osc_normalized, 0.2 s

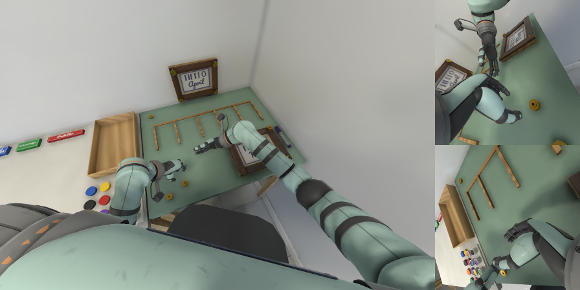R 376 170 108, -57 82 -7, 36 17 -92, 44, tips 13 11 105, 18 68 105, 3 68 105. L 272 217 74, 0 1 -100, -89 45 0, 24, tips 13 -14 105, 13 -65 105, 5 -37 63. Base. Head 12 53. Camera 99 17 615, 52 12 -84, 21 -98 -1

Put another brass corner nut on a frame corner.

[0.019, 0.002, -0.029, 0.032, 0.185, -0.133, -0.08, 0.000, 0.000, 0.000, 0.000, 0.000, 0.000, 0.000, 0.000, 0.000, -0.067, -0.065, -0.100, 0.002, -0.009, -0.035, 0.39, 0.000, 0.000, 0.000, 0.000, 0.000, 0.000, 0.000, 0.000, 0.000, 0.000, 0.000, 0.000, 0.000, 0.000]
